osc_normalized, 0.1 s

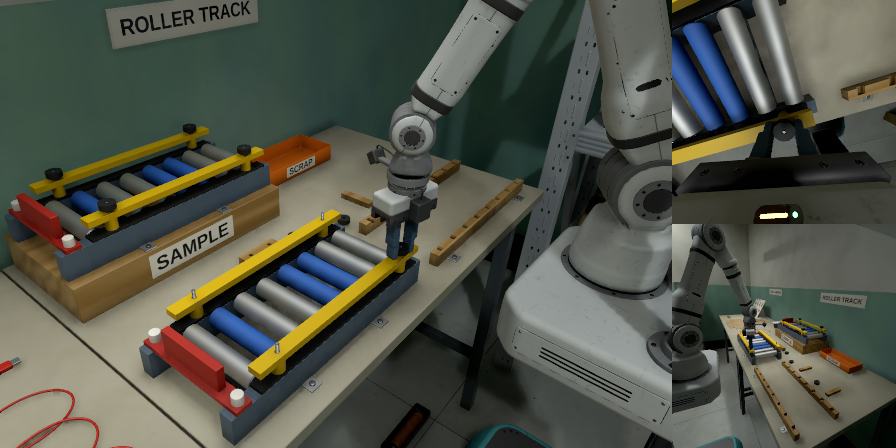R 362 189 102, 0 0 -100, -18 -98 0, 29. Base. Camera -51 850 622, 55 -65 -52, -75 -66 2

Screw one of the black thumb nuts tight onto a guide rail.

[0.000, 0.000, 0.000, -0.001, 0.000, -0.128, 0.64, 0.000, 0.000, 0.000]
